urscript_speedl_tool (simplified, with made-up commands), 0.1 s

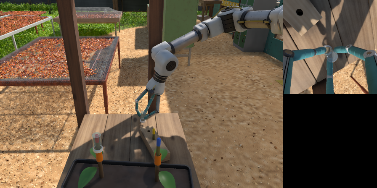R 9 572 866, -33 94 5, -61 -25 75, 21, tips 0 -16 199, 15 8 199, -15 9 199. Base. Camera 1390, 0 47 88, 100 0 0

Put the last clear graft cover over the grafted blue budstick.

speedl(in_tool([0.124, -0.072, -0.169, 0.05, 0.00, -0.22]), a=5)
rq_move(246)
set_thumb([0.000, 0.000, 0.000])
set_index([0.000, 0.000, 0.000])
set_middle([0.000, 0.000, 0.000])
set_base([0.000, 0.000, 0.00])
